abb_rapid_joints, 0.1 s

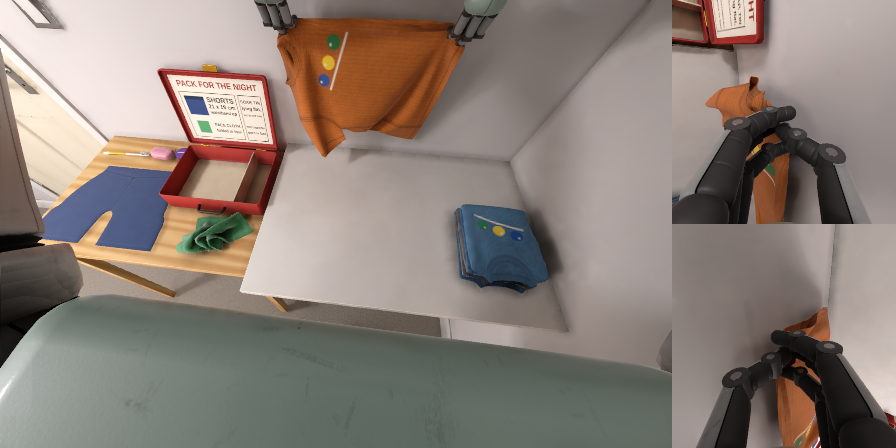R joints 127 17 -125 61 -60 17 -42, 795 -193 418, 56 0 -83, -83 -1 -56, 0, tips 0 0 141, 23 -4 141, 0 15 148, -23 -2 143. L joints 128 20 -126 64 -59 17 -42, 792 212 422, 57 -1 -82, 82 1 57, 0, tips 0 0 141, 23 3 142, 0 -15 149, -23 3 142. Torso joints 740. Base. Camera 124 8 650, 50 6 -86, 12 -99 0
T_ROB_R: MoveAbsJ [126.7,17.0,-124.6,61.3,-60.2,17.4,-42.0], vmax, fine, tool0;
T_ROB_R: g_MoveTo 0.0;
T_ROB_R: Set_thumb [0.0,0.2,141.3];
T_ROB_R: Set_index [23.0,-4.4,141.1];
T_ROB_R: Set_middle [0.0,15.1,148.4];
T_ROB_R: Set_ring [-23.0,-1.5,142.7];
T_ROB_L: MoveAbsJ [128.0,19.7,-125.6,63.7,-59.0,17.2,-41.5], vmax, fine, tool0;
T_ROB_L: g_MoveTo 0.0;
T_ROB_L: Set_thumb [0.0,-0.1,141.3];
T_ROB_L: Set_index [23.0,3.2,141.5];
T_ROB_L: Set_middle [0.0,-14.6,148.6];
T_ROB_L: Set_ring [-23.0,2.8,142.0];
Set_torso [739.9];
Set_base [0.0,0.0,0.0];

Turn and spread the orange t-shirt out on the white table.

T_ROB_R: MoveAbsJ [126.5,19.3,-123.8,66.3,-59.8,14.4,-40.0], vmax, fine, tool0;
T_ROB_R: Set_thumb [0.0,13.7,133.1];
T_ROB_R: Set_index [23.0,-4.6,141.0];
T_ROB_R: Set_middle [0.0,-5.3,140.3];
T_ROB_R: Set_ring [-23.0,-3.7,141.2];
T_ROB_L: MoveAbsJ [127.9,22.0,-124.8,68.7,-58.6,14.2,-39.6], vmax, fine, tool0;
T_ROB_L: Set_thumb [0.0,-12.8,132.8];
T_ROB_L: Set_index [23.0,3.3,141.6];
T_ROB_L: Set_middle [0.0,5.5,140.6];
T_ROB_L: Set_ring [-23.0,4.8,141.1];
Set_base [0.1,0.0,0.0];
